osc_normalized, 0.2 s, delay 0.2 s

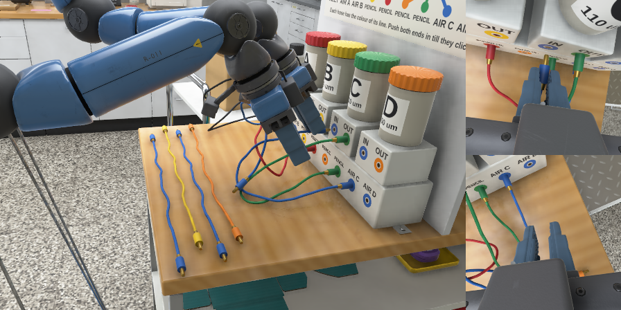R 549 -186 138, 52 -13 -85, -24 -97 -1, 17. L 642 -60 126, 53 -20 -82, -1 -97 23, 11. Base. Camera 286 -693 415, 26 85 -46, 96 -27 5

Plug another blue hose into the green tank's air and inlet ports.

[0.000, 0.000, 0.000, 0.000, 0.000, 0.000, 0.64, 0.016, 0.000, -0.001, 0.002, 0.007, -0.004, 1.00, 0.000, 0.000, 0.000]
